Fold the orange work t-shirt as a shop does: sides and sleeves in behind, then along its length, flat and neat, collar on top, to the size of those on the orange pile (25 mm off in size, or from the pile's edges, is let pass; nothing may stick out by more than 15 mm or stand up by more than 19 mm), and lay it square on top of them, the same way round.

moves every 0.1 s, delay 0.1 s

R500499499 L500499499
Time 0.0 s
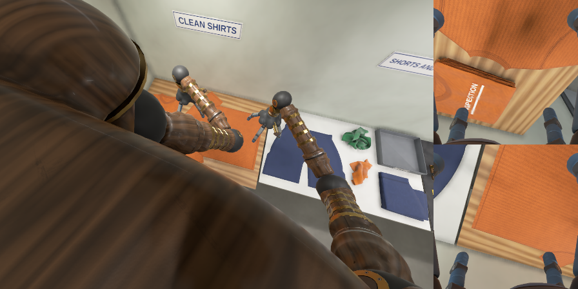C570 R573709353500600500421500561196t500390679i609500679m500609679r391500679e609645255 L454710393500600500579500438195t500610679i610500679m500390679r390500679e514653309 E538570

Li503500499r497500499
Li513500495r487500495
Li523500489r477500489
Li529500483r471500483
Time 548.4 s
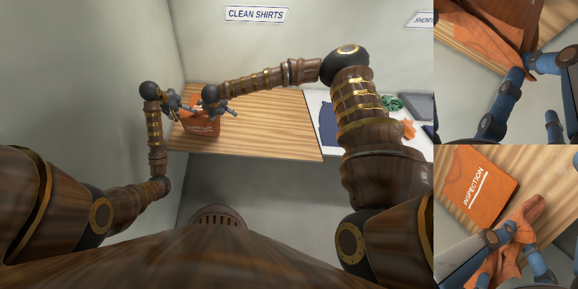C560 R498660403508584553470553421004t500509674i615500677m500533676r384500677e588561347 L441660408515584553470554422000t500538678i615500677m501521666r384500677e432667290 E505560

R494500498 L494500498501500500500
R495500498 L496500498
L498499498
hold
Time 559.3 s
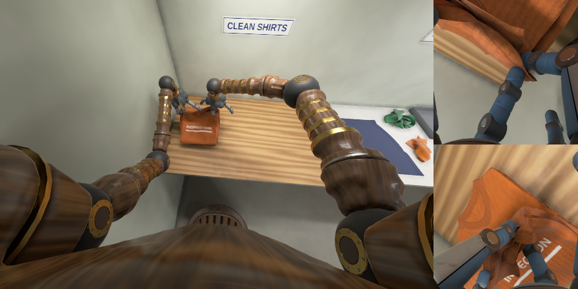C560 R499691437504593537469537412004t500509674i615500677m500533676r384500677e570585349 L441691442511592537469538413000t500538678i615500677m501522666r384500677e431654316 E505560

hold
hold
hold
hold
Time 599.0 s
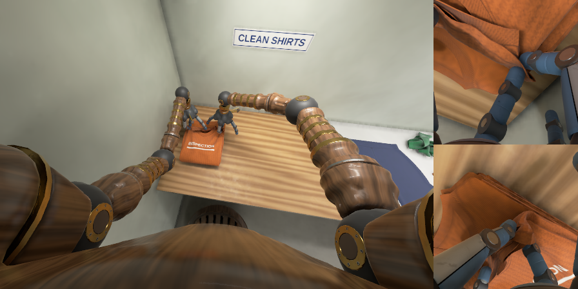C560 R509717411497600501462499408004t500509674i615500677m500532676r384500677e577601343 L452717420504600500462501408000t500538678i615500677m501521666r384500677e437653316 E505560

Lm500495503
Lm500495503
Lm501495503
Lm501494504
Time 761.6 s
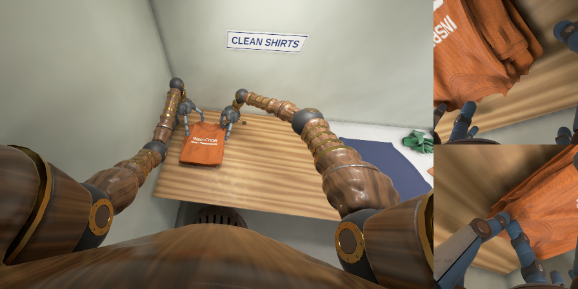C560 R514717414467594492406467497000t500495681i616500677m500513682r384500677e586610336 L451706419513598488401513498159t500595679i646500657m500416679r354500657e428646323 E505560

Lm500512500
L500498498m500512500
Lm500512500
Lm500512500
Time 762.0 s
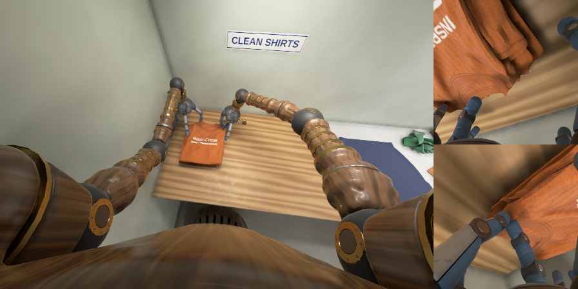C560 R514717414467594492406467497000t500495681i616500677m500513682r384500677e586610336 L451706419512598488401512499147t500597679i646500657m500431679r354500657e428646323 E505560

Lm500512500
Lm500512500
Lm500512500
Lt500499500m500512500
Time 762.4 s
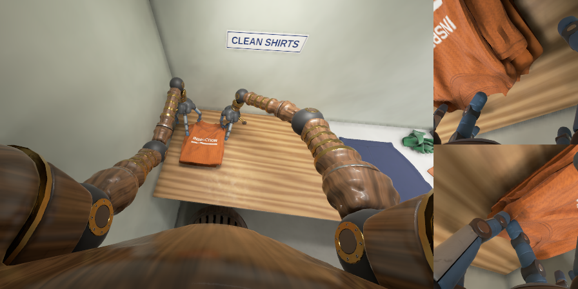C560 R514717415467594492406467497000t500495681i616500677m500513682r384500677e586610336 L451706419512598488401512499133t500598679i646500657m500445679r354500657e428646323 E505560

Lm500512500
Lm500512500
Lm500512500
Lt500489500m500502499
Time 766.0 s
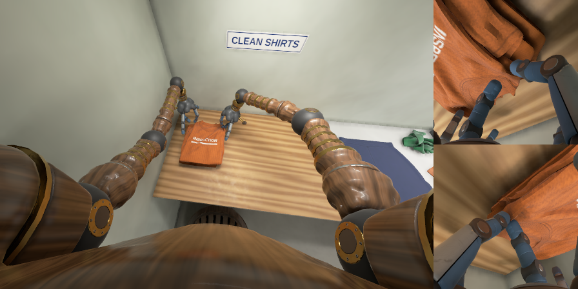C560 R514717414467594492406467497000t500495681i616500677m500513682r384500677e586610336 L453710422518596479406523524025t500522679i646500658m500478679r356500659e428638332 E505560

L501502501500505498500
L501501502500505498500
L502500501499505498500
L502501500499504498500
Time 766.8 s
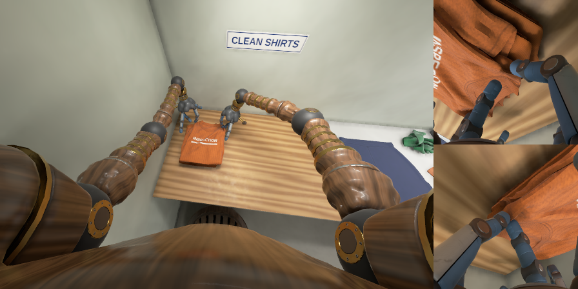C560 R514717414467594492406467497000t500495681i616500677m500513682r384500677e586610336 L454712424520595475411529536025t500522679i646500658m500478679r356500659e430630338 E505560

hold
hold
hold
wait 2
L501498497
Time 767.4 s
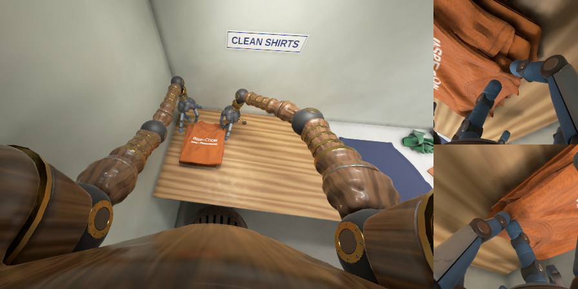C560 R514717414467594492406467497000t500495681i616500677m500513682r384500677e586610336 L454713425520594474412529538025t500522679i646500658m500478679r356500659e430630339 E505560

hold
hold
hold
L500501498
L500503499
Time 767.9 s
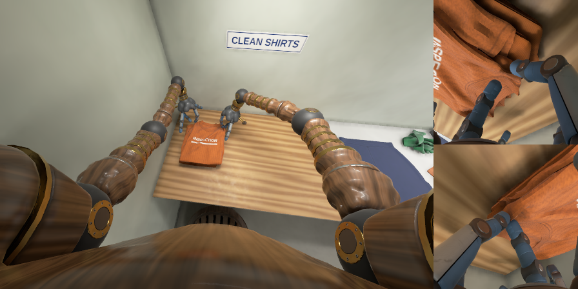C560 R514717414467594492406467497000t500495681i616500677m500513682r384500677e586610336 L454712425520594474412529538025t500522679i646500658m500478679r356500659e430630339 E505560

L500504499
L500506498
L500508498
L500508498
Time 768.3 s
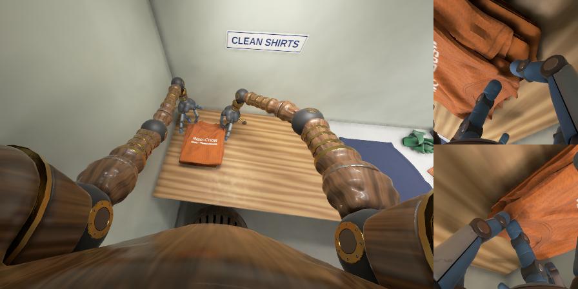C560 R514717414467594492406467497000t500495681i616500677m500513682r384500677e586610336 L454715425520594474412529537025t500522679i646500658m500478679r356500659e431629339 E505560

L501508498
L501508499
L500507499
L499505498
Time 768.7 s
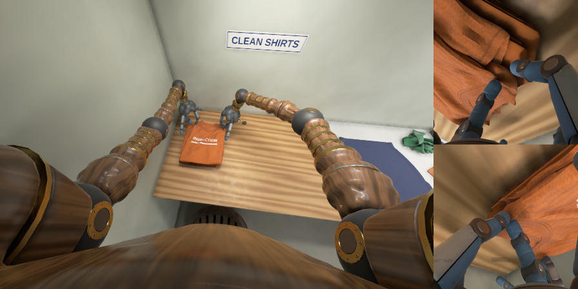C560 R514717414467594492406467497000t500495681i616500677m500513682r384500677e586610336 L454720425521594474412529538025t500522679i646500658m500478679r356500659e432626342 E505560

L500504497
L500503497
hold
L501500496t500502501
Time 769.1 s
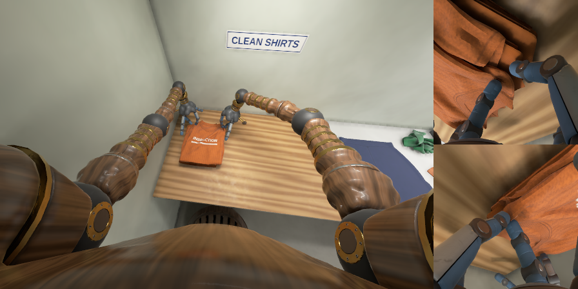C560 R514717414467594492406467497000t500495681i616500677m500513682r384500677e586610336 L454722426520594474412529538023t500520678i646500658m500478679r356500659e434624343 E505560

Lt500503501
hold
hold
L501499496t500497501m500505500
hold
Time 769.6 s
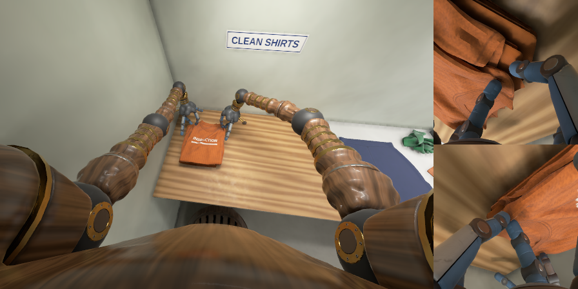C560 R514717414467594492406467497000t500495681i616500677m500513682r384500677e586610336 L454722426520595474412529538023t500521678i646500658m500478679r356500659e434624343 E505560

L502499495t500496501m500505500
L503499495t500496501m500506500
L503500495t500496500m500506500
L503499495t500495500m500506499
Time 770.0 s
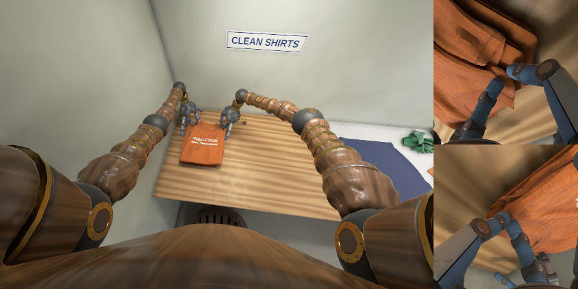C560 R514717414467594492406467497000t500495681i616500677m500513682r384500677e586610336 L454723426520595474412529538012t500515679i646500658m500483679r356500659e434624343 E505560

L503499495t500496500m500506499
L503499495t500496501m500506500
L503499496t500496501m500505500
L502499496t500496500m500507501
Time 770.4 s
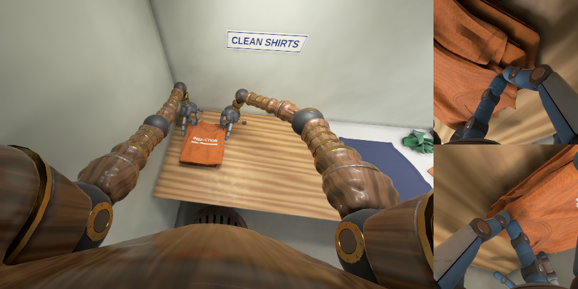C560 R514717414467594492406467497000t500495681i616500677m500513682r384500677e586610336 L455723425520595474412529538000t500508678i646500658m500490679r356500659e434625342 E505560

Lt500495501m500508500
Lt500492498i499500501m500511494r499500499
Lt500484490i494500505m500527485r502500502
Lt500475483i492500506m500540474r506500505
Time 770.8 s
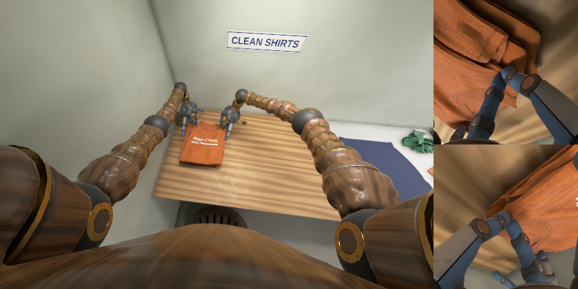C560 R514717415467594492406467497000t500495681i616500677m500513682r384500677e586610336 L456723425520595474412529538000t500505681i646500658m500491683r356500659e434625343 E505560

Lt500473481i492500506m500544470r509500507
Li492500506r509500507
Li492500505r506500504
Li492500505r502500502
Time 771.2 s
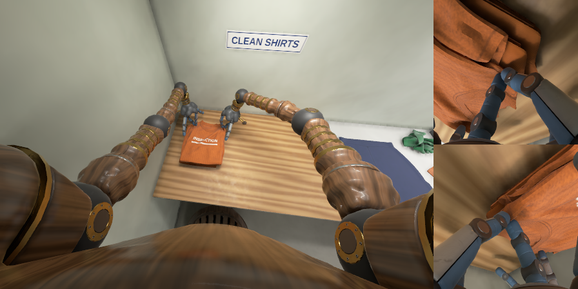C560 R514717414467594492406467497000t500495681i616500677m500513682r384500677e586610336 L456723425520594474412529538000t500504680i636500665m500492683r367500669e434625343 E505560

Li492500505r501500500
Li492500505r499500499
Li492500504r502500501
Li492500504r506500503
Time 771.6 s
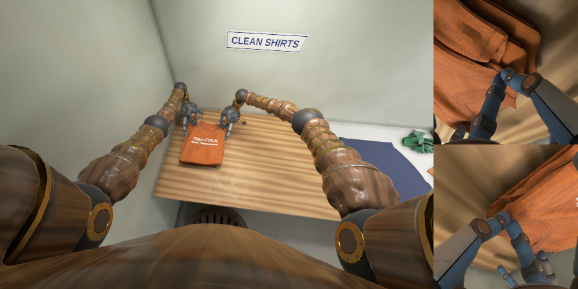C560 R514717414467594492406467497000t500495681i616500677m500513682r384500677e586610336 L456723425520594474412529538000t500504680i626500671m501492683r371500671e434625343 E505560

L500497496i493500504
L501495496r505500503
L501493496t500475483i496500502m499541471r506500503
L501490496500499501500t500480488i496500502m499533480r506500503
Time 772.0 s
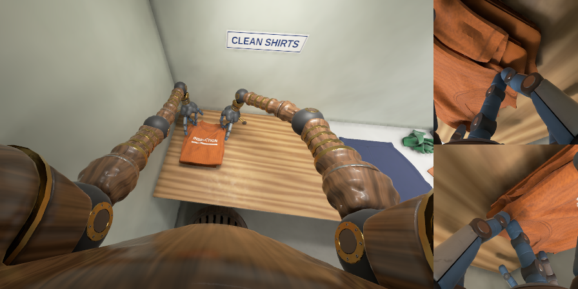C560 R514717414467594492406467497000t500495681i616500677m500513682r384500677e586610336 L456722425520594474412529538000t500504680i618500676m501492683r377500674e434626342 E505560

L500488496t500487492i496500502m500523487
L501487497500499502500t500485492i498500501m500525486r503500501
L501488497500498502500t500482489i501500500m500529483
L501488497500497502500t500479487m500533479r502500500
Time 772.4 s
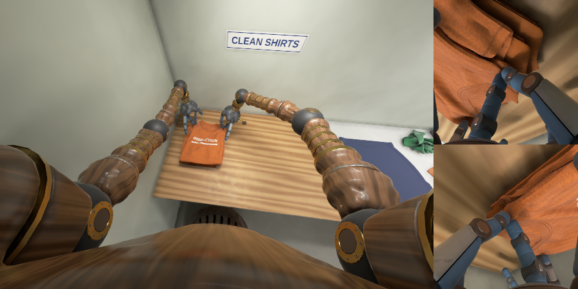C560 R514717414467594492406467497000t500495681i616500677m500513682r384500677e586610336 L456718425519595475411527536000t500506681i614500678m500492683r383500677e433629339 E505560

L499488497501497503500t500477485i501500499m500537476
L499488497501498503500t500501498i506500497m499503497r494500497
L499491496500498502500i517500491m499502496r483500491
L499492497500498502500i522500487r479500488
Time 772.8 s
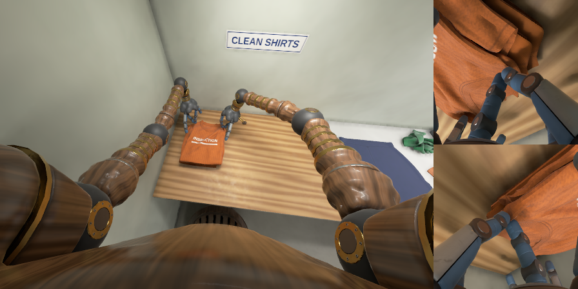C560 R514717414467594492406467497000t500495681i616500677m500513682r384500677e586610336 L456713424516596477408523533000t500506680i616500677m500492683r384500676e431633336 E505560

L499494498t500494497m500509493r484500490
L500495498500499501500t500492495i495500503m500514491r508500504
Lt500497498i492500505m500507495r508500505
Lt500500499i494500504m500505497r505500504
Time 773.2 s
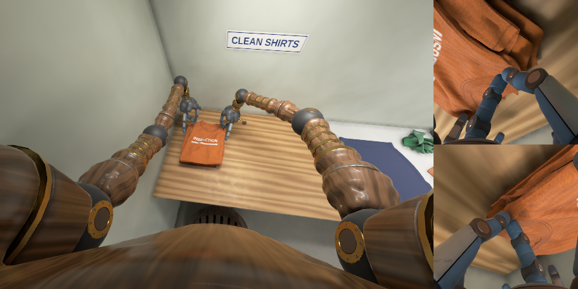C560 R514717414467594492406467497000t500495681i616500677m500513682r384500677e586610336 L456711424515596477407521531000t500506679i634500667m500491681r367500667e431634336 E505560

Lt500499499i503500498m500506496r495500498
Lm500507496
Lr498500498
Lt500500499i502500498m500504497r499500499
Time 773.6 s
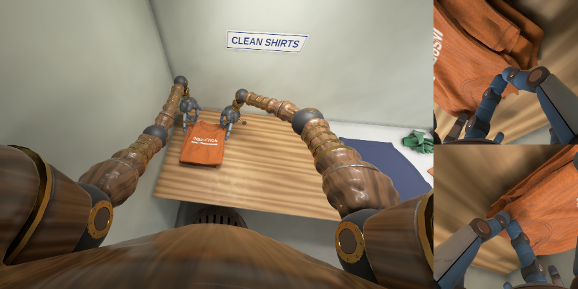C560 R514717414467594492406467497000t500495681i616500677m500513682r384500677e586610336 L456711424514596477407521530000t500507678i631500669m500491680r368500669e431634336 E505560

Lt500510501i507500495m500493499r493500495
L500500498t500519501i512500491m500478502r488500491
L500501499500501500500t500521501i511500492m500478500r488500490
L501501499500501499500t500515500i508500494m500485500
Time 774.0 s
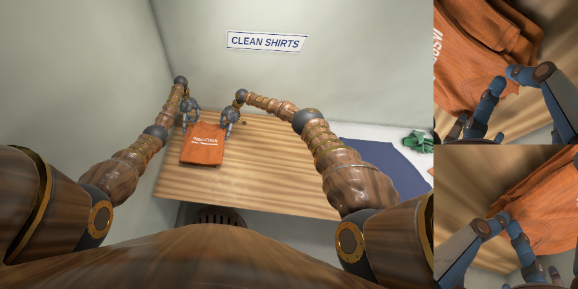C560 R514717414467594492406467497000t500495681i616500677m500513682r384500677e586610336 L456711424515596477407521530013t500517679i638500664m500484679r362500664e431634336 E505560

L501500499500501499500t500507499
L501501499t500502500
L501501499501501500500
L500501499501501499500t500499500
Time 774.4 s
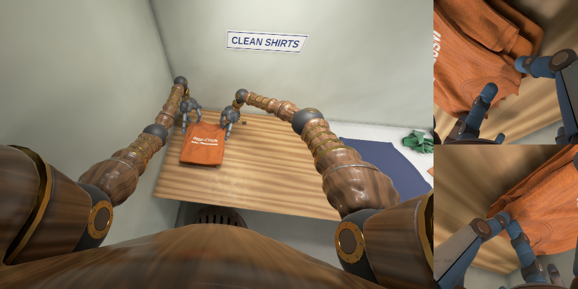C560 R514717414467594492406467497000t500495681i616500677m500513682r384500677e586610336 L456712424515596477408522532042t500531679i645500658m500469679r354500657e431633336 E505560

L500501499500501499500m500501500
L500501499500501499500
L501501499
L501501498500501500500
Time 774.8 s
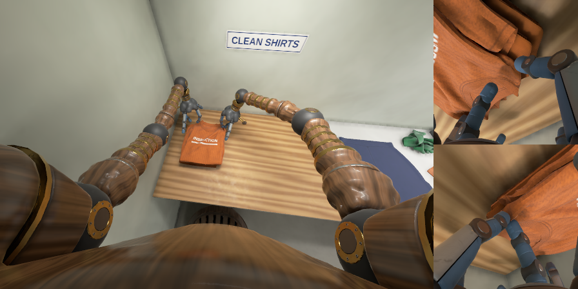C560 R514717414467594492406467497000t500495681i616500677m500513682r384500677e586610336 L456713424516596477409523533041t500530679i645500658m500470679r354500657e432632337 E505560

L501501498500502499500
L500501499
L500500499
hold
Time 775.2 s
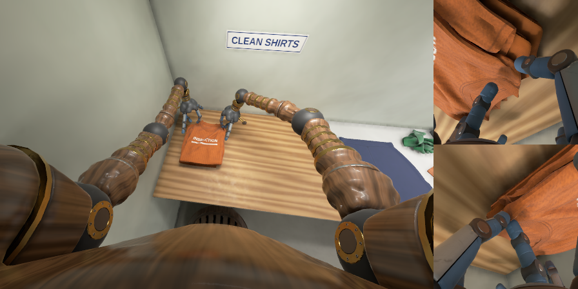C560 R514717414467594492406467497000t500495681i616500677m500513682r384500677e586610336 L456714425517596476410524535040t500530679i645500658m500470679r354500657e432632338 E505560

hold
L501501498
L501503498501501501500
L501504498
L501505497
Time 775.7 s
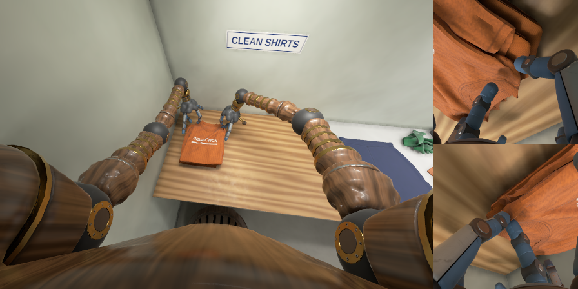C560 R514717414467594492406467497000t500495681i616500677m500513682r384500677e586610336 L456715425516596477410524536040t500530679i645500658m500470679r354500657e432632338 E505560

L501505497501501501500
L501506498501501502500
L501507498501501502500
L501507498
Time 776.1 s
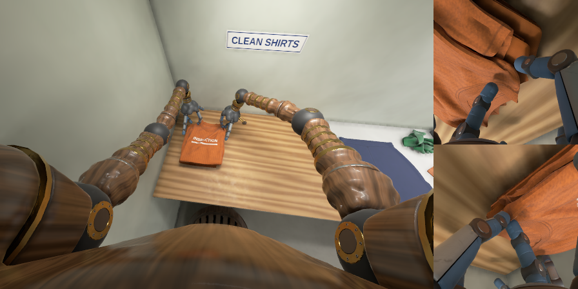C560 R514717414467594492406467497000t500495681i616500677m500513682r384500677e586610336 L457719425514596477410522537040t500530679i645500658m500470679r354500657e433632338 E505560

L501506497500501501500
L501505498501501501500
L501504498
L501503497501500501500
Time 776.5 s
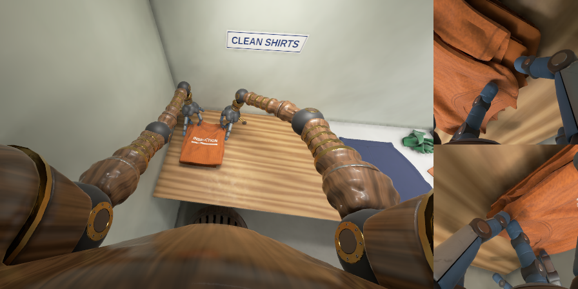C560 R514717414467594492406467497000t500495681i616500677m500513682r384500677e586610336 L457722425512597478410520539039t500529678i645500658m500470679r354500657e434631338 E505560

L501502497t500501501
hold
Lt500502502
hold
Lt500501501m500502500
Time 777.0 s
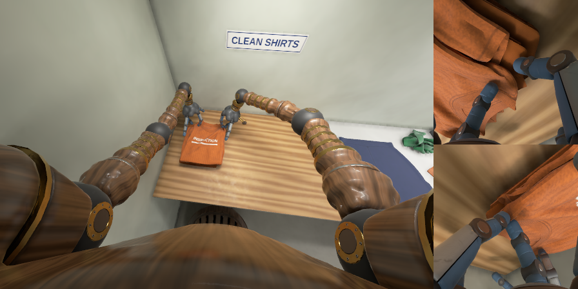C560 R514717414467594492406467497000t500495681i616500677m500513682r384500677e586610336 L457723425511597479410519539038t500528678i645500658m500470679r354500657e435632338 E505560

Lt500496501m500506500
L501501497499500499500
Lt500495500m500506500
L502500496499500499500t500495500m500506500
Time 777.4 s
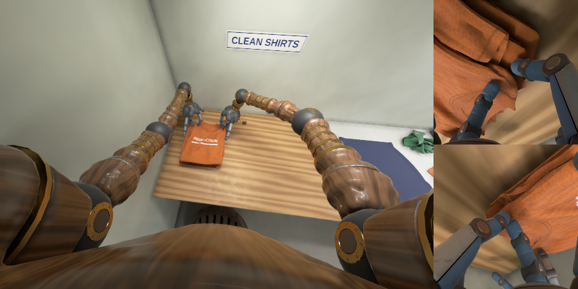C560 R514717415467594492406467497000t500495681i616500677m500513682r384500677e586610337 L457723425512597478410519539029t500523679i645500658m500475679r354500657e435631338 E505560

L502500496499500498500t500495500m500506499
Lt500496500m500506499
L501500497499500498500t500496501m500506500
L502500497499500497500t500497501m500505500
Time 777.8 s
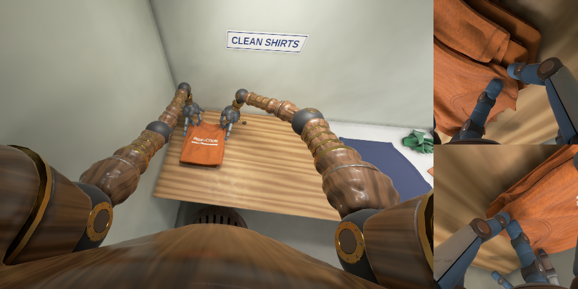C560 R514717414467594492406467497000t500495681i616500677m500513682r384500677e586610336 L458723425513596477410521539015t500516678i645500658m500482679r354500657e435630339 E505560

Lt500497501m500505500
L501500496499500497500t500496501m500506500
L501500496499500496500t500496501m500506500
L501500497499500496500t500496500m500506499
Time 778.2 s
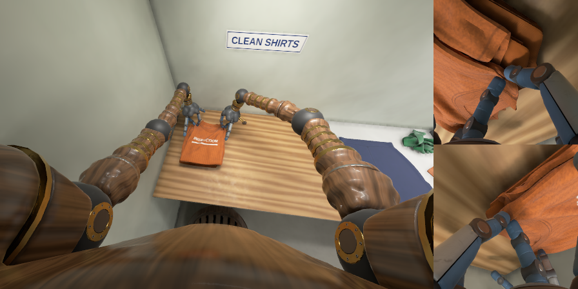C560 R514717414467594492406467497000t500495681i616500677m500513682r384500677e586610336 L458723424517595476411526538003t500510679i645500658m500487680r354500657e435629340 E505560

L500500497498500496500t500495500m500509501
L501500496497500495500t500497499m500510498
L502500496497500495500t500487493i498500501m500523485r504500504
L502500494498500495500t500478486i495500505m499538473r507500506e512461523
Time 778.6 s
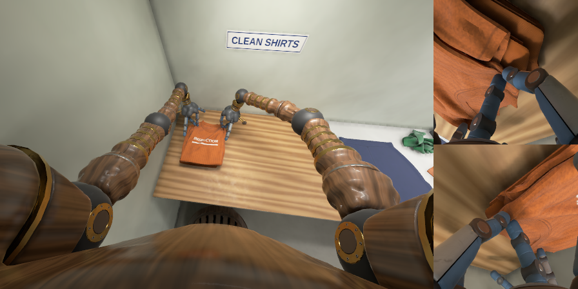C560 R514717415467594492406467497000t500495681i616500677m500513682r384500677e586610337 L459723425524593473413533537000t500507679i645500659m501490684r354500657e436623344 E505560

L501498492t500474482i492500507m499544466r508500506e507477514
L500497493500500499500t500476483i492500506m499545467r508500506e503491504
Li492500506r508500506
Li493500505r508500505
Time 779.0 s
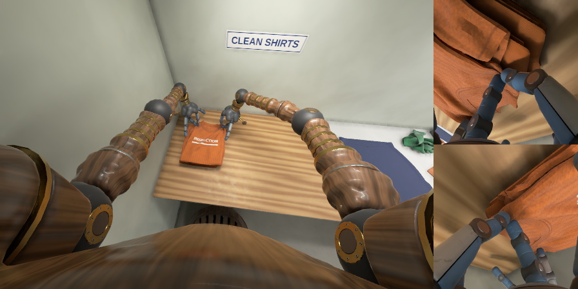C560 R514717414467594492406467497000t500495681i616500677m500513682r384500677e586610336 L459724425527592471415537537000t500504678i635500667m501488684r364500665e439611350 E505560

Lt500477484i494500504r508500505
Lr508500505
Li497500502r508500505
Li497500502r509500505
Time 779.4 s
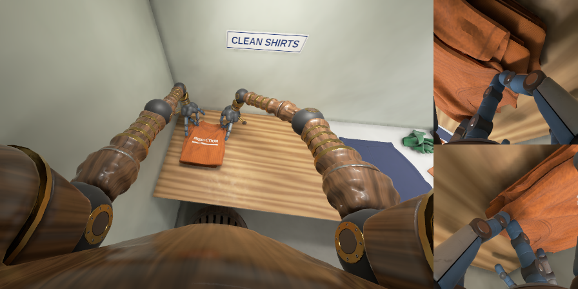C560 R514717414467594492406467497000t500495681i616500677m500513682r384500677e586610336 L459723425527592471415537537000t500500676i628500671m501490683r374500672e439611351 E505560

Lr508500504
Lm499543468r506500503
Lr504500502
L500497493
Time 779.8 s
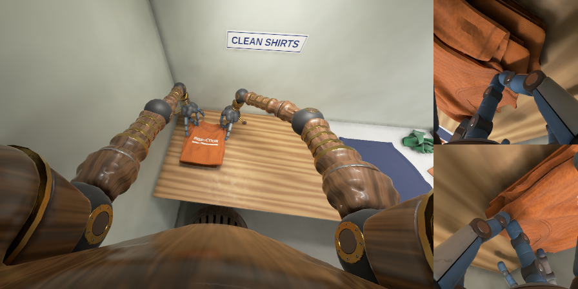C560 R514717414467594492406467497000t500495681i616500677m500513682r384500677e586610336 L459723425527592471415537537000t500500676i626500673m501490683r383500676e439611351 E505560

L500496494e496508496
L500494494e492516492
L500491494e491519489
L500489493e493514492
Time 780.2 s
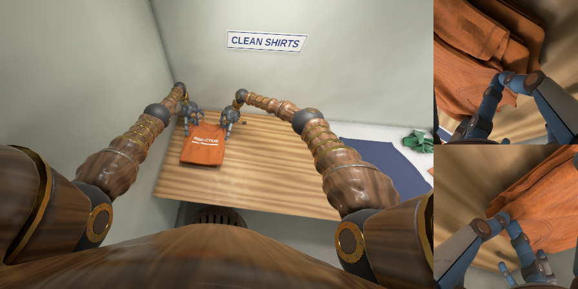C560 R514717414467594492406467497000t500495681i616500677m500513682r384500677e586610336 L459722425527592471415537537000t500500676i626500673m501490683r384500677e437615349 E505560

L500489493e497506496
L500490495t500484490m499538474r501500500e499499500
L501492496t500490494i499500501m499530482r503500501e501496503
L500494496t500494496m499524486e503493505
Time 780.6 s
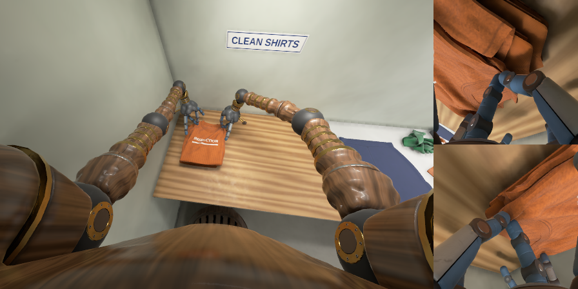C560 R514717414467594492406467497000t500495681i616500677m500513682r384500677e586610336 L459719424527592471415537537000t500500676i626500673m501489683r385500677e433623344 E505560

Li500500499r501500500
Li503500498r499500500
Lt500493496i501500499
Li497500501
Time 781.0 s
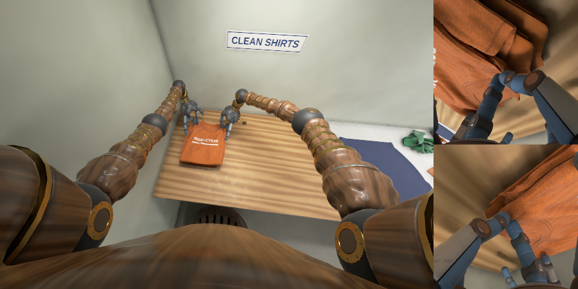C560 R514717414467594492406467497000t500495681i616500677m500513682r384500677e586610336 L459718424527592471415537537000t500501676i627500672m501489683r385500678e433624343 E505560

Li497500501
Li496500502
L501497495i495500502
hold
Li496500502
Li497500501
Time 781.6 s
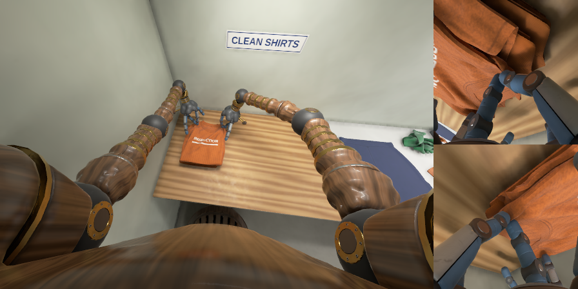C560 R514717414467594492406467497000t500495681i616500677m500513682r384500677e586610336 L459718424527592471415537537000t500501676i619500676m501489683r385500678e432625342 E505560

Li497500501
hold
R501498498 L500496497
R501497498 L500494496500499501500
R500496499 L500493496
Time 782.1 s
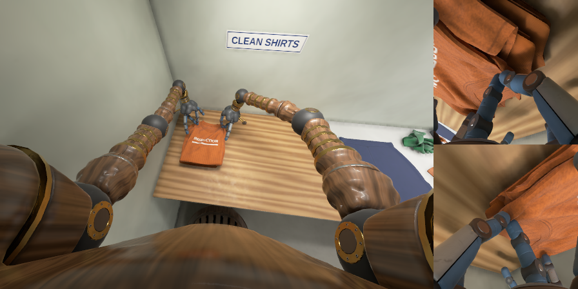C560 R514717414467594492406467497000t500495681i616500677m500513682r384500677e586610336 L459718424527592471415537537000t500501676i615500677m501489683r385500678e432625342 E505560

R500495498 L501492495500499501500t500492495m499525485r499500499
R500494498 L501491496501499502500t500490493m499529482
R500494498500499500500 L500490496501499502500t500487492m499533479
R500493499 L499489496500498503500t500485490m499537475
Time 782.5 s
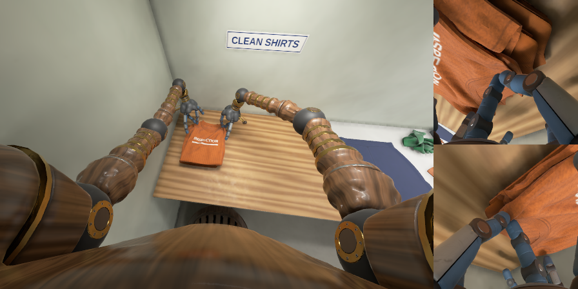C560 R514716414467594492406467497000t500495681i616500677m500513682r384500677e587609336 L459715423526593472413535536000t500500676i615500677m501489683r385500677e431629340 E505560

R500493499500499500500 L498489497500498503500t500483488m499540472
R500493499500499500500 L497488497500498503500t500503501i509500496m499509493r492500496
R500493498500498500500 L496489497501497504500t500504501i515500492r486500493
R500493498500498500500 L496490496501497505500i514500493m499510492r486500493
